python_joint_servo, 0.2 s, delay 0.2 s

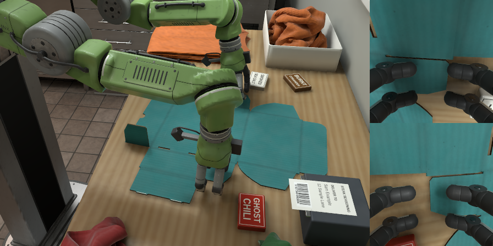R joints 2 21 41 25 42 -107 -59, 614 -182 16, 0 14 -99, 0 99 14, 31, tips 18 -23 131, 18 23 131, -18 23 131, -18 -24 131. L joints -1 8 29 61 37 -100 -59, 613 165 6, 27 -11 -96, 3 99 -10, 31, tips 18 24 131, 18 -23 131, -18 -23 131, -18 23 130. Torso joints 829. Base. Camera 709 -728 613, -22 75 -63, 96 28 0
right.servo_j([0.036, 0.374, 0.719, 0.441, 0.730, -1.860, -1.024])
right.gripper.move(0.031)
right.move_thumb(0.018, -0.023, 0.131)
right.move_index(0.018, 0.023, 0.131)
right.move_middle(-0.018, 0.023, 0.131)
right.move_ring(-0.018, -0.024, 0.131)
left.servo_j([-0.013, 0.148, 0.504, 1.071, 0.639, -1.739, -1.035])
left.gripper.move(0.031)
left.move_thumb(0.018, 0.024, 0.131)
left.move_index(0.018, -0.023, 0.131)
left.move_middle(-0.018, -0.023, 0.131)
left.move_ring(-0.018, 0.023, 0.130)
torso.move(0.829)
base.move(0.000, 0.000, 0.000)

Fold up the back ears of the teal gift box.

right.servo_j([0.035, 0.384, 0.696, 0.438, 0.719, -1.837, -1.036])
right.move_thumb(0.018, -0.024, 0.131)
right.move_ring(-0.018, -0.023, 0.131)
left.servo_j([-0.042, 0.158, 0.501, 1.055, 0.633, -1.737, -1.006])
left.gripper.move(0.030)
left.move_index(0.018, -0.023, 0.130)
left.move_middle(-0.018, -0.023, 0.130)
left.move_ring(-0.018, 0.023, 0.131)
